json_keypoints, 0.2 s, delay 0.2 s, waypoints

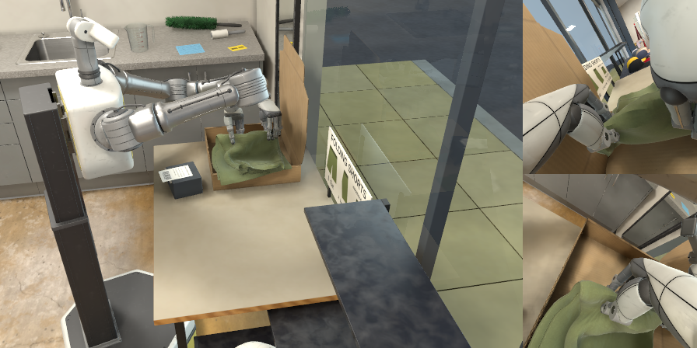R 540 29 132, -9 -34 -94, 54 77 -33, 2, tips 17 40 133, 24 59 136, 3 57 136, -11 52 130. L 679 -13 136, -10 -36 -93, -9 93 -35, 3, tips 16 -36 134, 26 -55 136, 6 -55 137, -12 -53 133. Base. Camera -92 -1549 1139, 35 74 -57, 90 -43 0
{"right": {"points": [551.3, 69.3, 244.0, 534.5, 20.4, 135.2, 546.4, 37.4, 127.9], "thumb": [16.9, 40.1, 133.5], "index": [24.2, 59.3, 135.6], "middle": [2.7, 57.2, 135.6], "ring": [-11.1, 51.7, 130.1]}, "left": {"points": [690.6, 29.7, 247.8, 677.8, -2.5, 132.3, 679.9, -23.8, 140.3], "thumb": [16.2, -36.3, 134.4], "index": [25.6, -55.5, 135.9], "middle": [6.3, -55.1, 136.9], "ring": [-11.5, -53.4, 132.6]}, "base": [0.0, 0.0, 0.000]}

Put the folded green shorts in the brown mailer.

{"right": {"points": [555.4, 98.8, 213.6, 548.1, 48.1, 104.7, 558.7, 63.8, 98.5], "thumb": [22.8, 82.9, 109.5], "index": [20.2, 33.1, 122.1], "middle": [5.5, 41.8, 127.3], "ring": [-11.5, 48.3, 128.6]}, "left": {"points": [700.1, 57.9, 217.6, 690.9, 23.2, 102.7, 692.7, 4.6, 109.9], "thumb": [23.1, -82.5, 110.1], "index": [18.7, -29.8, 121.4], "middle": [5.1, -37.3, 126.6], "ring": [-11.4, -50.9, 131.5]}, "base": [-0.1, -0.2, 0.000]}
